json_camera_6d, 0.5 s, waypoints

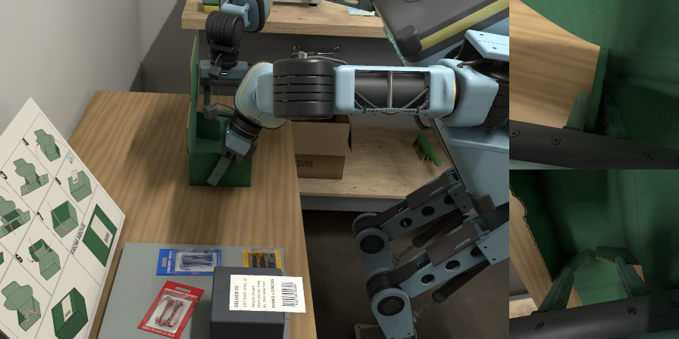R -78 -145 1420, -5 84 53, -100 -3 -6, 62. L -89 16 1279, -51 80 31, -3 -38 93, 20. Base. Camera 1450, 5 -84 -54
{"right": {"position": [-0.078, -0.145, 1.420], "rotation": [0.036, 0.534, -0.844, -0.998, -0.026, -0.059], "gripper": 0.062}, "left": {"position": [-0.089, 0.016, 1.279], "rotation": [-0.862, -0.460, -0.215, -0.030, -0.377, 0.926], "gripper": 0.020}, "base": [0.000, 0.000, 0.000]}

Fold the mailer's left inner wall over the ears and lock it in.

{"right": {"position": [-0.078, -0.134, 1.428], "rotation": [0.041, 0.542, -0.839, -0.998, -0.009, -0.055], "gripper": 0.062}, "left": {"position": [-0.091, 0.015, 1.278], "rotation": [-0.856, -0.473, -0.210, -0.038, -0.348, 0.937], "gripper": 0.033}, "base": [0.000, 0.000, 0.000]}
